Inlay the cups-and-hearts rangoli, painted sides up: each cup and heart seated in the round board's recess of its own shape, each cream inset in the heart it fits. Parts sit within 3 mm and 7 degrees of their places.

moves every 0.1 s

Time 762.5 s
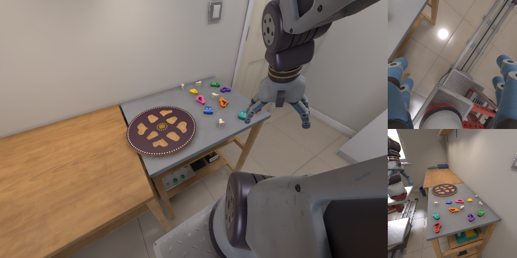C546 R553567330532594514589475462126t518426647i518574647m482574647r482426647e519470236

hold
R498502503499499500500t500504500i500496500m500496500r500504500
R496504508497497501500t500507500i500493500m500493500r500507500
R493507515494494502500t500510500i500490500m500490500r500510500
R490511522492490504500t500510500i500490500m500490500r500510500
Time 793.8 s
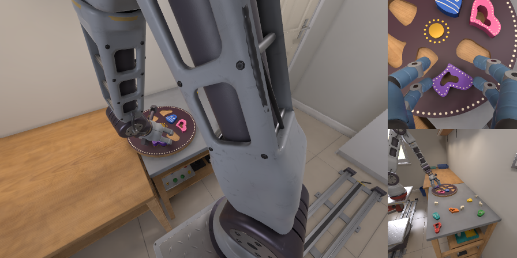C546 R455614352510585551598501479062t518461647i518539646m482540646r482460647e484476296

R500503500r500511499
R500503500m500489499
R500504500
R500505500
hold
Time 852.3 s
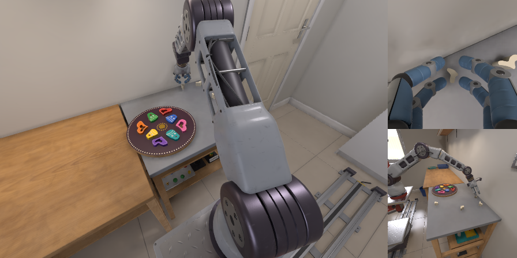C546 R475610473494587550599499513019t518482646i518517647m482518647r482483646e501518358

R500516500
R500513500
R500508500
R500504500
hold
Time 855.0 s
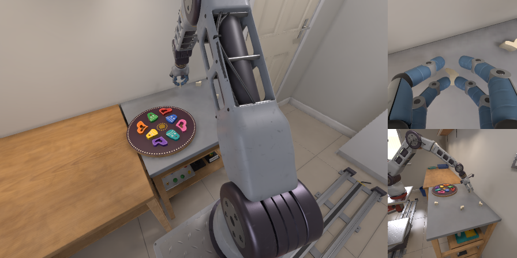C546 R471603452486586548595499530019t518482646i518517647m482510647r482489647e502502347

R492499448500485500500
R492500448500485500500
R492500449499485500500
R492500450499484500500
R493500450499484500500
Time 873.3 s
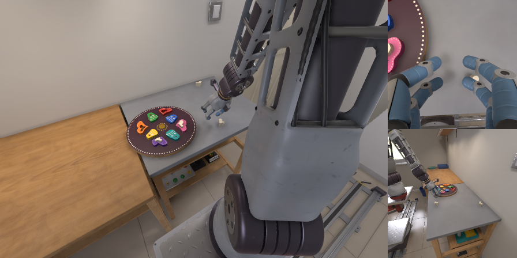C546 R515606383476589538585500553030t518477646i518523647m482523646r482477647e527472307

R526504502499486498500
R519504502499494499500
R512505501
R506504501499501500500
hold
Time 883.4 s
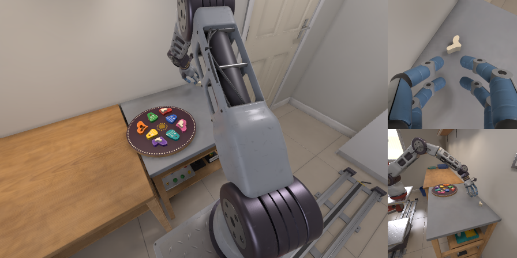C546 R493605469528578556589500455023t518480647i518519647m482519647r482481647e499511353

R527502543504501498500
R524502537
R519502530502500499500
R513502521
R508503513
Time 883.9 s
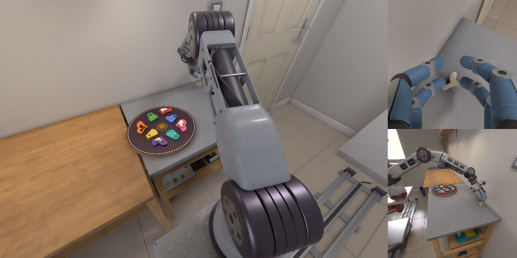C546 R504606485530576558589500454023t518480647i518519647m482519647r482481647e504525363

R504502506
hold
hold
hold
R500506500501498500500
R500513500501496500500
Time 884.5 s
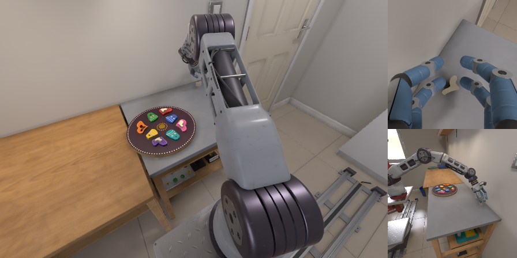C546 R504607486529576559589501455023t518480647i518519647m482519647r482481647e504526363

R500516500500497500500
R500516500500498500500
R500513500
R501508500
R500503500
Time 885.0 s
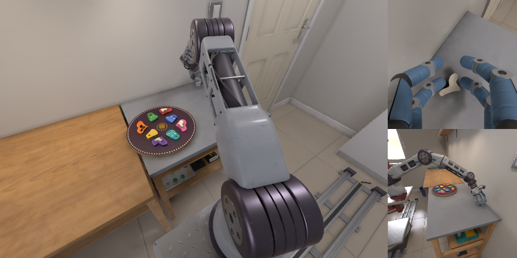C546 R504614486527575560591501458023t518480647i518519647m482519647r482481647e505528365

R500501500
hold
hold
Rm500492500r500508500
hold
hold
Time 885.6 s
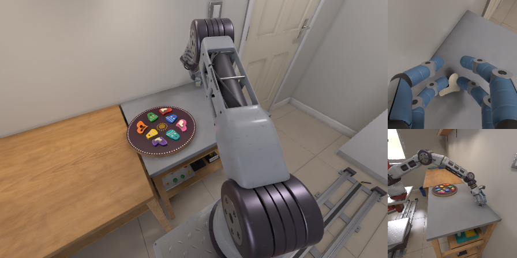C546 R504615486527575560591501458023t518480647i518519647m482514647r482486647e505529365

hold
Rm500496499r500504499
Rm500494499r500506499
Rm500492498r500507498
Rm500491498r500508497
Rm500490497r500509496
Rm500490496r500510495
hold
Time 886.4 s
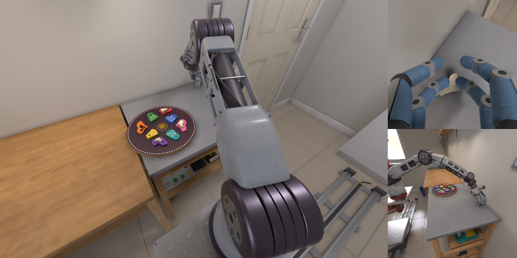C546 R504615486527575560591501458023t518480647i518519647m482512648r482488647e505529365

hold
R500494500
R499487498501500500500
R496479493502499500500
R490476486501497498500
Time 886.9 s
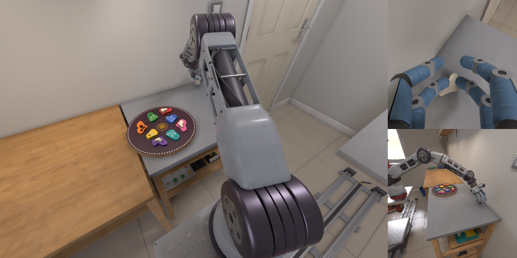C546 R504610485527575561591501459023t518480647i518519647m482512647r482488647e505524363

R482478473502495494500
R474485463502492490500
R471491458503489489500
R471497457504487489500
R471499457504486491500
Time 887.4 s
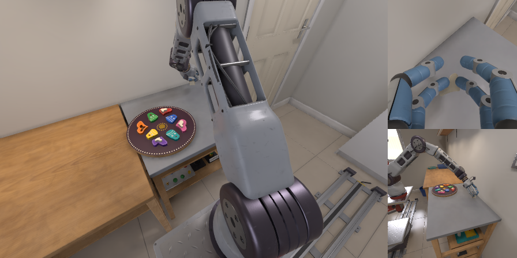C546 R490603466527567569596488474023t518480647i518519647m482512647r482488647e498507350

R472500457503485493500
R473499457503483495500
R473500458503482497500
R473499458502482499500
R473500458500482501500
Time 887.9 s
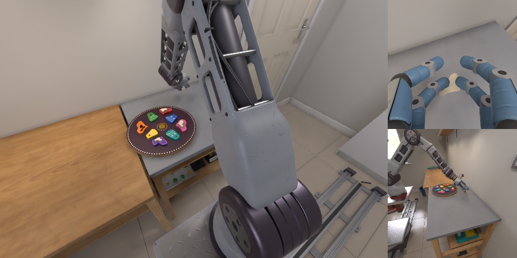C546 R475603443509561579598480503023t518480647i518519647m482512647r482488647e494494336

R473499458499482502500
R473500459498482503500
R473499459497482504500
R474500459496482504500
R473499459496482504500
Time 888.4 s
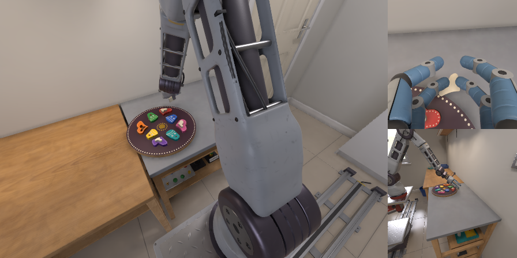C546 R460603420481564575592486536023t518480647i518520647m482512647r482488647e496485325

R473500459495482503500
R473499459494482503500
R473499460493482502500
R472500460493482501500
R471500460493482500500
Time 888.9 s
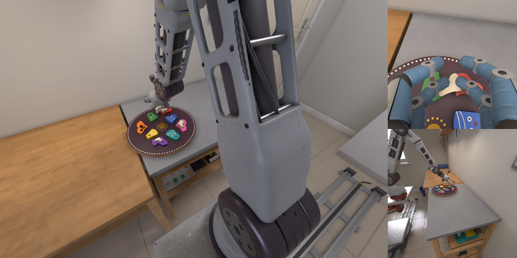C546 R445603397457570558576494564023t518480647i518520647m482512647r482488647e497480317

R471501458494483499500
R471501458495484498500
R475504464496487498500
R480507472496490498500
R486509482497494499500
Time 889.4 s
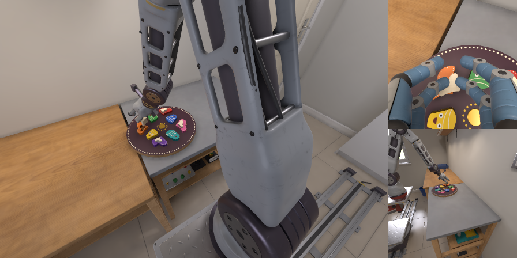C546 R431605377448576539558498582023t518480647i518520647m482512647r482488647e494478311

R492509490498497499500
R497506496
hold
hold
R500502500501500500500
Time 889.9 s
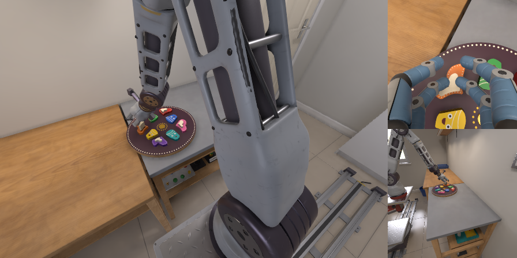C546 R429607374447577537556498583023t518480647i518520647m482512647r482488647e492479312

R501504500502501500500
R501504500
R500503500
R500504500
R500504500
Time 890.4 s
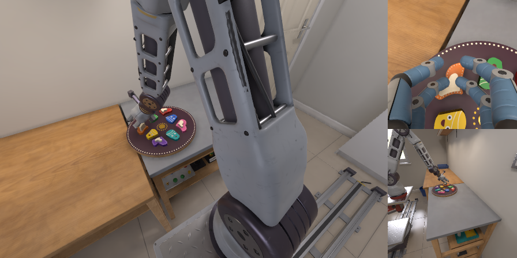C546 R429609374448576538556497583023t518480647i518520647m482512647r482488647e491480313

R500503500
hold
hold
hold
R500503500
R500506500
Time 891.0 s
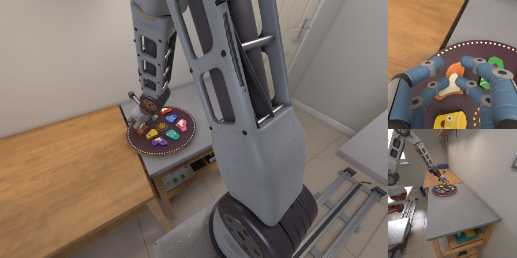C546 R429610374448576538556497583023t518480647i518520647m482512647r482488647e490481313

R499506500
R499504500
R500503500
hold
hold
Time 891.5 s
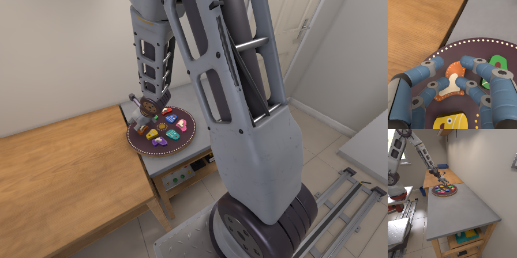C546 R429613374448576538556497583023t518480647i518520647m482512647r482488647e489482315

hold
Rm500511500r500489500
Rm500509498r500491498
Rm500509498
Rm500507500r500494500
Rm500503501r500498501
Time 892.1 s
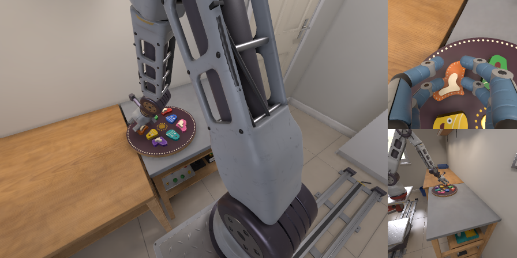C546 R429613374448576538556497583023t518480647i518520647m482522646r482478645e489482315

Rm500500501r500500502
hold
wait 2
R500494500501500500500t500498500i500502500m500501500r500499500
R500486500502500501500t500494500i500506500m500504500r500496500
R500475499503500503500t500491500i500509500m500508500r500492500
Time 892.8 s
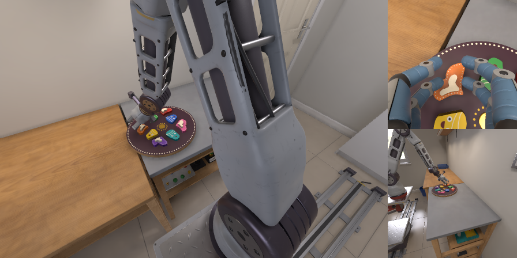C546 R429608374447575540556496583030t518476647i518523647m482523647r482476647e490480313

R501467499505500504500t500490500i500511500m500510500r500490500
R501459499506500505500t500489500i500512500m500511500r500489500
R501456499506500505500t500491500i500510500m500509500r500491500
R501461499506500505500i500506500
R501470499505500504500t500498500
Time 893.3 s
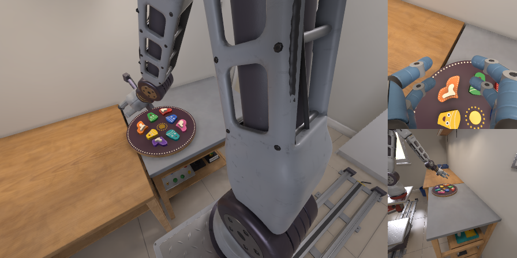C546 R429588373441565547557492582057t518463647i518536647m482536647r482464647e500472300

R500483500
hold
hold
hold
hold
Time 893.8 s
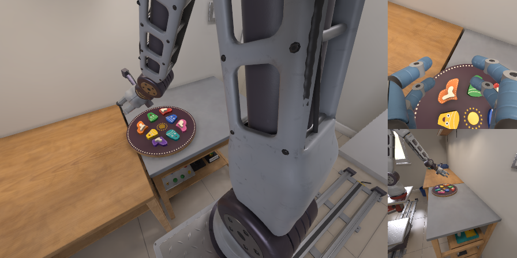C546 R429585373440564548557492582058t518463647i518537647m482537647r482463647e503471297

hold
hold
hold
hold
hold
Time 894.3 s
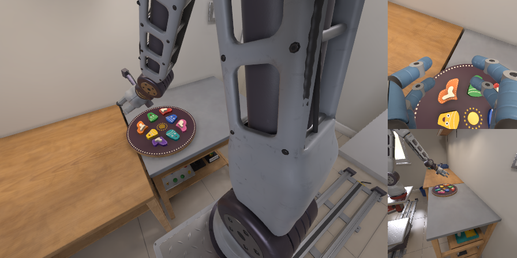C546 R429585373440564548557492582058t518463647i518537647m482537647r482463647e503471297

done
